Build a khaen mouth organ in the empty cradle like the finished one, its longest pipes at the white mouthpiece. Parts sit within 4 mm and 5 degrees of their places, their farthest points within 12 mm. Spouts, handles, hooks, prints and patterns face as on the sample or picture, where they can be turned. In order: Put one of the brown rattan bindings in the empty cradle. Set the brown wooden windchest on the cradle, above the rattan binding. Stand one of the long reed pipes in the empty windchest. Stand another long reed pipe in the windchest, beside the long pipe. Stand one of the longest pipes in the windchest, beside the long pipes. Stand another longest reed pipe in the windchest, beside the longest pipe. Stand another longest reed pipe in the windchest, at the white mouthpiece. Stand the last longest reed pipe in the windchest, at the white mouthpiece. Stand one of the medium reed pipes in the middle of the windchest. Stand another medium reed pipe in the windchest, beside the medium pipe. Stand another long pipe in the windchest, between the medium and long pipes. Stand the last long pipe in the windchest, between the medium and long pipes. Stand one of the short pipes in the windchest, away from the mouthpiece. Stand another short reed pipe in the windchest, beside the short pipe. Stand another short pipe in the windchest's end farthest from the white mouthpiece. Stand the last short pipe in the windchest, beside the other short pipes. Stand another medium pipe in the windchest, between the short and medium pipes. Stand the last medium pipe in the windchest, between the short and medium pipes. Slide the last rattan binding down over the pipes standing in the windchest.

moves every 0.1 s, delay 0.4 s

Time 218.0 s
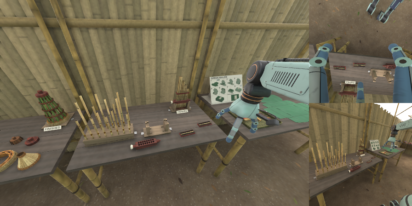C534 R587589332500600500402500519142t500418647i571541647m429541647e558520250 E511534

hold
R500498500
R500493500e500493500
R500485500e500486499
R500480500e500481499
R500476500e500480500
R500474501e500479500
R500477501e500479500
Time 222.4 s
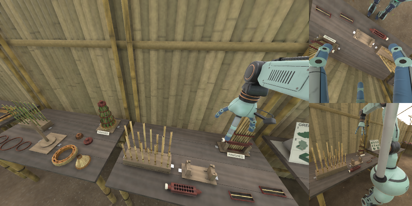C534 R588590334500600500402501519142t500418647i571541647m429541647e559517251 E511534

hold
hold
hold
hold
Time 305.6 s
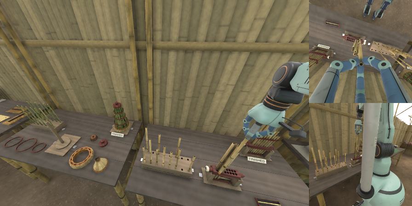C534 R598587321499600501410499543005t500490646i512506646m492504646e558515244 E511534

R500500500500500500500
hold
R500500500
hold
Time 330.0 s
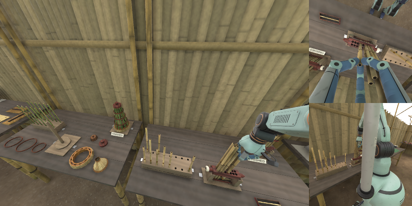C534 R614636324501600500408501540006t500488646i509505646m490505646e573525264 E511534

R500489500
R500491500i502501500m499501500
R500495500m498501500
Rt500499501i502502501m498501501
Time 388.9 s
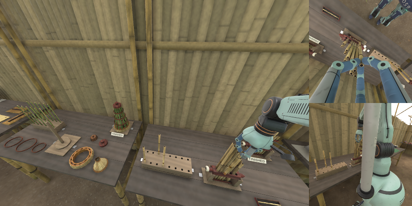C534 R607614317498600501401498512005t500492646i511506646m490506646e564517250 E511534

R512511499499497499500
R504515499
R501516500
R500511500501500499500
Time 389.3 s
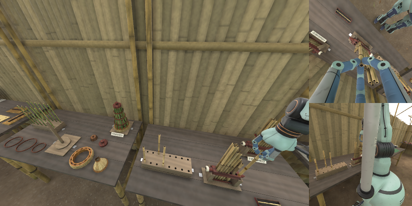C534 R623615315498600500400498500005t500492645i511506646m490506646e571520254 E511534

hold
hold
hold
hold
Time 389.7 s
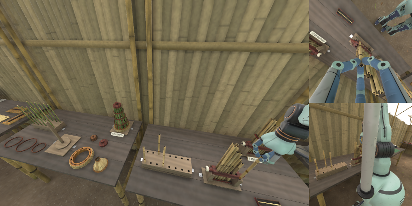C534 R625621315499600500400499499005t500492646i511506646m490506646e573521256 E511534

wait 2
R502500507499500501500
R503500515
R505501520500500502500
R506501522500500502500
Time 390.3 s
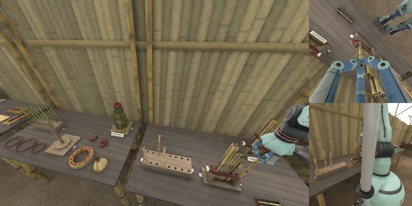C534 R625621315500600500400500499005t500492645i511506646m490506646e573521256 E511534

R504502517
R502503511500500501500
R501505504
R501507501
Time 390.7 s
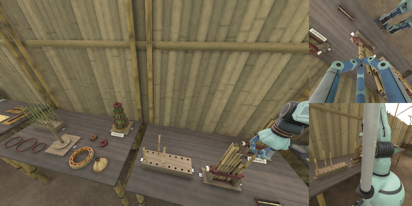C534 R626621322497600500400497499005t500492646i511506646m490506646e575524260 E511534

R500508500
R500508500t500515491i475488482
R500505500
hold
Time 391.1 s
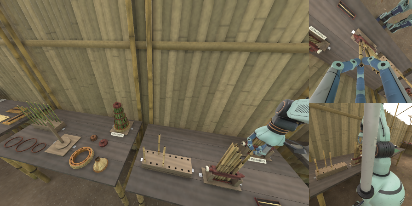C534 R627623326496600499400496499005t500492645i511506646m490506646e578527264 E511534

hold
R500511500
R500522500
R500532500
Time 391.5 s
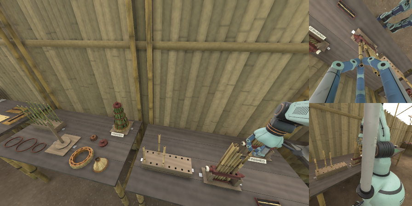C534 R627625326496600499400496499005t500492645i510507646m490506646e579527265 E511534

R500537500
R499537500
R500531500
R500524500
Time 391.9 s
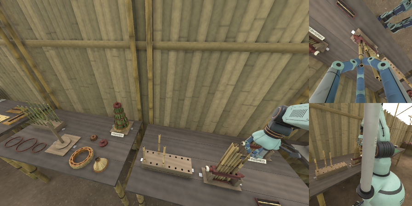C534 R627631326496600499400496499005t500492645i510507646m490506646e580528266 E511534

R500516500
R500508500
hold
hold
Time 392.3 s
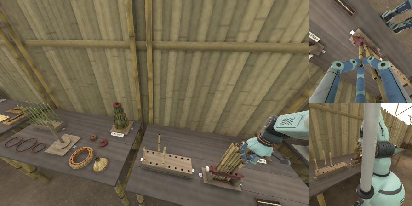C534 R627645326496600499400496498005t500492645i510507646m490506646e584533271 E511534

hold
R500501500t500508496i487493492m514495492
R500499500t500499500i499500500m501500500
Rt500498500i502501500m498501500
R500499500t500497500i503501500m497502500
R500495500
R500490500
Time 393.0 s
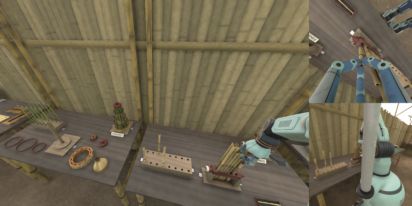C534 R627647326496600499400496498006t500491646i511507646m490506646e584534272 E511534

R500488500t500498500i499500500
R500490500t500497500i499500500
Ri499500500
R500498500t500498501i501500500
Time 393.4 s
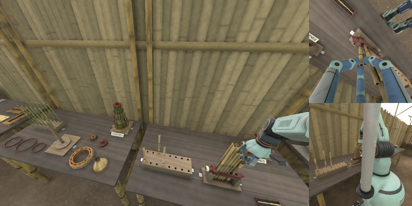C534 R627646326496600499400496499013t500488646i514508646m487508646e583533271 E511534

Ri501500500
R500500500
Rt500505500i496498500m504498500
R500502500
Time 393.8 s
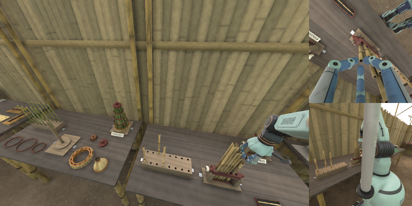C534 R627642326496600499400496499014t500485646i513508646m486508646e583532270 E511534

R500503500t500505500i496497500m504498500
Rt500505500i496497500m504497500
R500501500t500505500i496497500m504497500
R500504500t500505500i495498500m504497500
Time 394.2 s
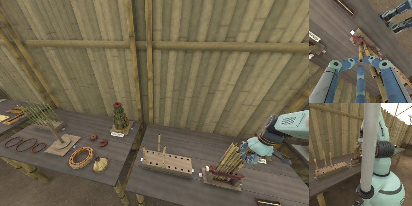C534 R627642326496600499400496499009t500488647i511507647m489507647e583532270 E511534

R500508500i495497500m505497500
R500510500t500505498i494497497m505497497
R500511500t500508496i491495495m509495495
R500511500t500509495i490495494m509495494
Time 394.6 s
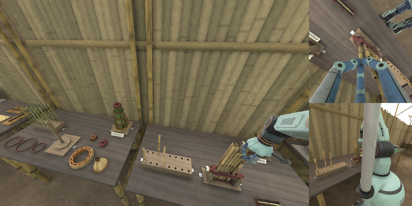C534 R627643326496600499400496499001t500493647i508504647m492504647e583533271 E511534

R500510500t500509496m510495495
R500507500t500509496i489494494m511494494
Rt500510495i488493493m512493493
Rt500511494i487493492m513493492
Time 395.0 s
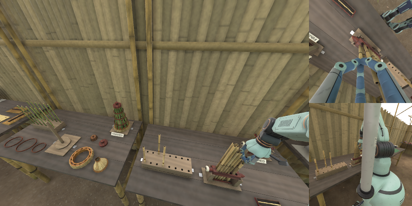C534 R627647326496600499400496499000t500494647i507504647m493504647e584534272 E511534

Ri486492491m514492491
R500502500t500511494
R500493500t500504496i492496494m508496494
R500481500t500491499i504503498m496503498
R500464500t500484500i514507500m487507500
R499452500t500485500i514508501m486508501
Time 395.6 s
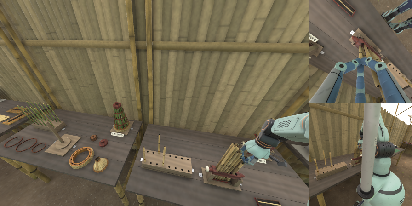C534 R627648326496600500400496499000t500494647i507504647m493504647e584534272 E511534

R499446500t500489500
R498446500
R492446501
R483450502
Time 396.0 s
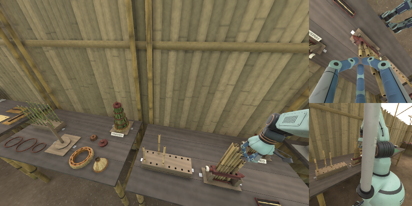C534 R627637326496600500400496499015t500483646i513508646m487508646e582531269 E511534

R469463505500501500500
R458478507500502500500
R450494508499503500500
R446506508499503500500
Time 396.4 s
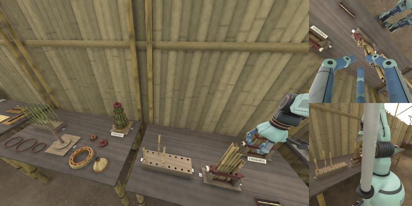C534 R624613326496600500400496499032t500476646i521512647m479512647e576525262 E511534

R445512508500503500500
R446514508501503500500
R448514508500503501500
R447514508500503501500
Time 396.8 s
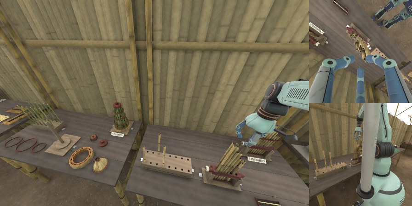C534 R603607330498600499400498503032t500476646i521512647m479512647e565520256 E511534

R448514508500503500500
R446514508500503500500
R446514508
R446515508500502501500
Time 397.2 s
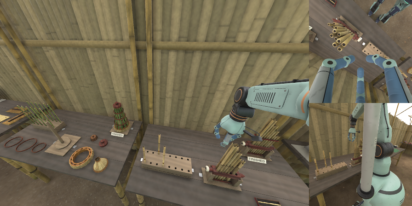C534 R582612333498600499400498507032t500476646i521512647m479512647e560518255 E511534

R447514509501503501500
R447514508501503500500
R447514508500503500500
R446514508500503501500
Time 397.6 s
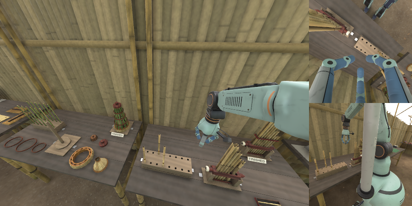C534 R559618336499600499401499510032t500476646i521512647m479512647e554519257 E511534

R446514509500503501500
R447515509500503500500
R447515508
R447514508501502501500
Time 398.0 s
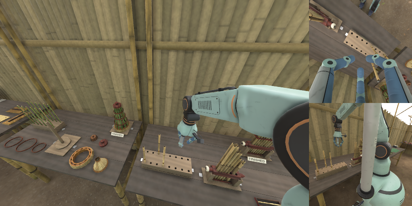C534 R536624340500600500401500515032t500476646i521512647m479512647e548521263 E511534

R447513508501503501500
R447514508500503500500
R449514508500503500500
R451514508
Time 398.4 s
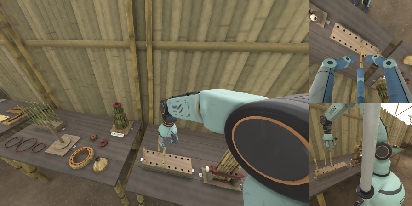C534 R512631344500600500402500518032t500476646i521512647m479512647e539526270 E511534

R462516506500502501500
R476518504
R489520502
R497519501
